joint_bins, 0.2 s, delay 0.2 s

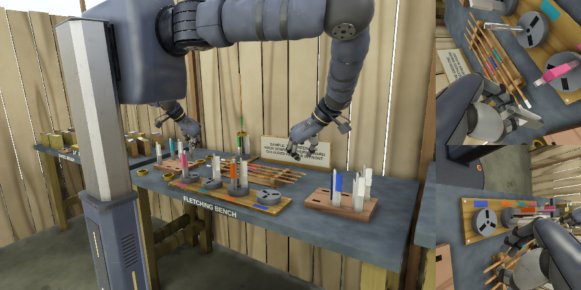R joints 84 76 -121 99 -49 48 31, 412 -337 949, 47 22 -86, -64 75 -16, 21, tips 15 29 124, 23 65 125, 6 65 125, -10 40 66, -21 39 60. L joints 51 57 -97 133 12 -66 4, 379 191 937, 45 46 -76, -29 88 36, 6, tips 15 -37 124, 24 -58 125, 8 -57 125, -10 -42 56, -22 -42 51. Torso joints 843. Base. Camera -421 -744 1221, 70 67 -24, 68 -73 -6

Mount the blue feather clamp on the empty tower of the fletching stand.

133 102 122 100 107 168 107 57 128 128 128 128 128 128 128 128 128 128 128 128 128 128 128 105 129 141 126 92 149 192 0 128 128 128 128 128 128 128 128 128 128 128 128 128 128 128 127 128 128 128
